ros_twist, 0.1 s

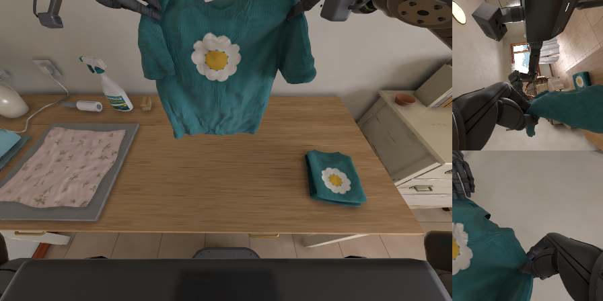R 497 -116 1312, 60 22 -77, 72 26 64, 0, tips 13 36 105, 19 43 106, 3 40 105, -10 38 102, -23 40 92. L 500 131 1310, 47 -71 -52, 71 65 -25, 0, tips 14 -30 106, 18 -42 106, 3 -41 107, -10 -38 102, -23 -39 92. Base. Head 0 54. Camera 128 0 1403, 58 0 -82, 0 -100 0

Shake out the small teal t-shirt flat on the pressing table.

right_twist: {linear: {x: -0.005, y: 0.001, z: 0.002}, angular: {x: 0.00, y: 0.00, z: 0.00}}
right_gripper: {position: 0.000}
right_thumb: {thumb_x: 0.000, thumb_y: 0.000, thumb_z: 0.000}
right_index: {index_x: 0.000, index_y: 0.000, index_z: 0.000}
right_middle: {middle_x: 0.000, middle_y: 0.000, middle_z: 0.000}
right_ring: {ring_x: 0.000, ring_y: 0.000, ring_z: 0.000}
right_little: {little_x: 0.000, little_y: 0.000, little_z: 0.000}
left_twist: {linear: {x: -0.005, y: 0.001, z: 0.002}, angular: {x: 0.00, y: 0.00, z: 0.00}}
left_gripper: {position: 0.000}
left_thumb: {thumb_x: 0.000, thumb_y: 0.000, thumb_z: 0.000}
left_index: {index_x: 0.000, index_y: 0.000, index_z: 0.000}
left_middle: {middle_x: 0.000, middle_y: 0.000, middle_z: 0.000}
left_ring: {ring_x: 0.000, ring_y: 0.000, ring_z: 0.000}
left_little: {little_x: 0.000, little_y: 0.000, little_z: 0.000}
cmd_vel: {linear: {x: 0.000, y: 0.000}, angular: {z: 0.00}}
head: {pan: 0.00, tilt: 0.00}
